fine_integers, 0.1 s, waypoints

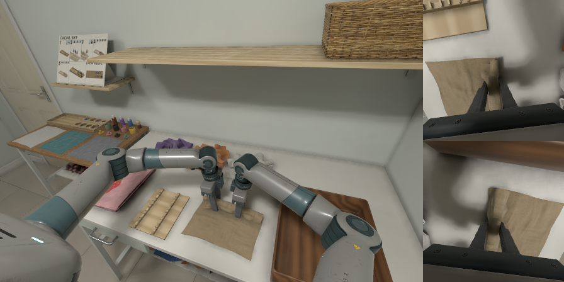R 636 -60 815, 0 9 -100, -100 1 0, 31. L 638 42 815, 0 -9 -100, 100 -2 0, 31. Base. Camera 101 -190 1533, 77 33 -54, 36 -93 -7
63575,-6042,81494,-21646,21873,917,3104,63754,4184,81531,21950,21610,-953,3109,0,0,0

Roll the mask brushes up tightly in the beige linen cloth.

63779,-6049,81500,-21563,21858,821,2849,63950,4180,81528,21898,21647,-904,2846,-44,1,0
